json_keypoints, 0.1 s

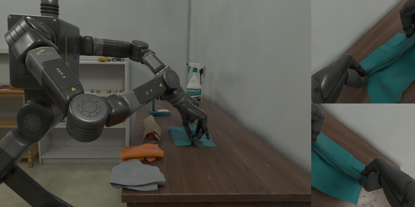R 547 -158 832, 1 5 -100, 100 -2 1, 0, tips 16 37 123, 20 51 125, 5 49 124, -12 47 121, -28 88 110. L 563 38 832, 1 -5 -100, -99 17 -1, 0, tips 15 -33 125, 17 -49 125, 3 -47 125, -12 -47 122, -28 -49 110. Base. Camera 375 -1007 1108, 4 98 -18, 100 -4 1
{"right": {"points": [545.6, -164.6, 951.9, 536.6, -157.8, 832.0, 556.6, -158.2, 832.2], "thumb": [15.5, 37.2, 123.4], "index": [20.4, 50.6, 125.5], "middle": [4.5, 48.9, 124.1], "ring": [-12.1, 46.6, 121.1], "little": [-27.9, 88.4, 109.5]}, "left": {"points": [561.9, 44.2, 951.9, 552.7, 40.0, 831.9, 572.5, 36.7, 832.2], "thumb": [15.0, -33.3, 124.5], "index": [17.1, -48.5, 124.8], "middle": [3.1, -47.4, 124.8], "ring": [-12.5, -47.2, 121.9], "little": [-27.9, -48.9, 109.6]}, "base": [0.0, 0.0, 0.000]}

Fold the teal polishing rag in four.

{"right": {"points": [548.2, -164.4, 962.6, 539.7, -158.0, 842.7, 559.9, -158.2, 843.0], "thumb": [17.4, 54.7, 116.5], "index": [19.7, 39.1, 120.8], "middle": [4.3, 45.6, 122.7], "little": [-27.9, 89.4, 109.5]}, "left": {"points": [564.2, 44.4, 961.7, 555.0, 40.3, 841.7, 574.7, 37.0, 842.0], "thumb": [17.1, -54.5, 117.2], "index": [19.2, -36.2, 119.6], "middle": [4.2, -41.9, 121.8], "little": [-27.8, -49.6, 109.5]}, "base": [-0.1, -0.1, 0.000]}
